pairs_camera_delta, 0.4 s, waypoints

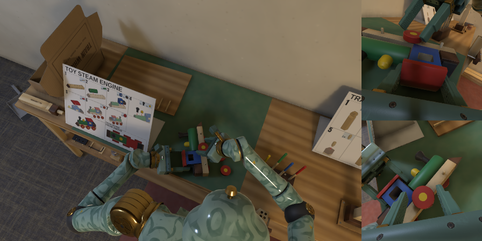R 93 106 1116, -51 4 86, 56 -75 37, 55. L 21 166 1147, 96 4 28, 10 88 -46, 67. Base. Camera 1131, -1 -46 -89

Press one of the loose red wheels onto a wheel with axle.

R: position x=+0 y=-5 z=-9 | L: position x=+0 y=+0 z=-1 rotation rx=+0.3 ry=+0.2 rz=-0.1 grip=-10 | base forward=+0 left=+0 turn_left=+0.0
